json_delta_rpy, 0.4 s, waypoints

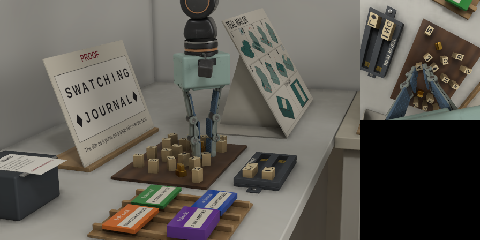R 486 149 42, -1 0 -100, 67 75 -1, 17. Camera -37 1144 377, 49 -84 -24, -87 -49 -3

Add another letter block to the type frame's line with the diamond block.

{"arm": {"position": {"x": -3.1, "y": 0.4, "z": 31.7}, "rotation": {"roll": 0.0, "pitch": -0.2, "yaw": 3.0}, "grip": 0.08}}
